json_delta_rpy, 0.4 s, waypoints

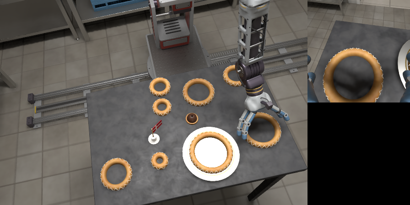R 857 151 69, 65 14 -75, 21 -98 0, 126, tips 19 -91 136, 18 91 136, -18 92 136, -18 -92 136. Camera 1222 -245 1075, -49 0 -87, 18 98 -10

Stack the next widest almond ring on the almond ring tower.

{"arm": {"position": {"x": -2.9, "y": 16.3, "z": -16.5}, "rotation": {"roll": 0.2, "pitch": -0.6, "yaw": 1.4}, "thumb": {"thumb_x": 0.0, "thumb_y": 0.4, "thumb_z": -0.1}, "index": {"index_x": 0.0, "index_y": 0.3, "index_z": -0.2}, "middle": {"middle_x": 0.0, "middle_y": -0.1, "middle_z": 0.1}, "ring": {"ring_x": 0.0, "ring_y": 0.1, "ring_z": 0.1}}}
